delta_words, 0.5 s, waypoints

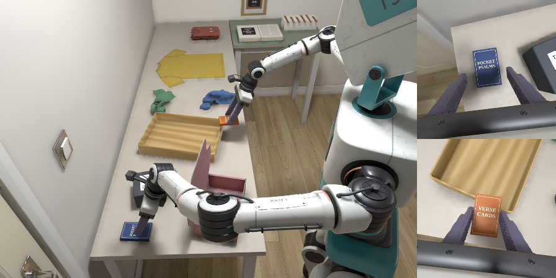R 66 867 1123, -41 91 -2, -7 0 100, 55. L -261 904 615, -41 91 2, 5 0 100, 84. Base. Camera 988, -2 66 75, 100 3 0

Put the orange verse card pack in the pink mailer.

R left 10 up 8 near 189 tipaway 0 close 4 L right 0 B500500500
